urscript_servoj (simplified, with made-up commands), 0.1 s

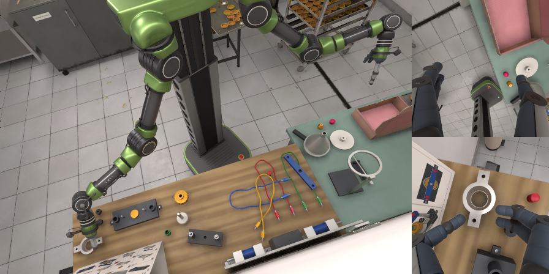R joints 79 30 60 -140 62 -99, 256 -878 919, 0 -47 -89, -100 1 0, 48, tips 0 -33 130, 12 32 131, -12 32 131. L joints 59 42 69 43 -113 91, 458 701 1069, 4 3 -100, 69 -73 0, 126, tips 0 75 145, 12 -74 147, -12 -74 147. Torso joints 716. Base. Camera 747 -428 2047, -45 22 -87, 58 81 -10
right: servoj([1.3863, 0.5236, 1.0523, -2.4447, 1.0818, -1.7357])
right: rq_move(158)
right: set_thumb([0.000, -0.033, 0.130])
right: set_index([0.012, 0.032, 0.131])
right: set_middle([-0.012, 0.032, 0.131])
left: servoj([1.0239, 0.7367, 1.1991, 0.7572, -1.9775, 1.5832])
left: rq_move(0)
left: set_thumb([0.000, 0.075, 0.145])
left: set_index([0.012, -0.074, 0.147])
left: set_middle([-0.012, -0.074, 0.147])
set_torso([0.716])
set_base([0.000, 0.000, 0.0000])

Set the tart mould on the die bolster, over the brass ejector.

right: servoj([1.3811, 0.6010, 0.8757, -2.4092, 0.9389, -1.8305])
set_base([0.000, 0.000, -0.0004])
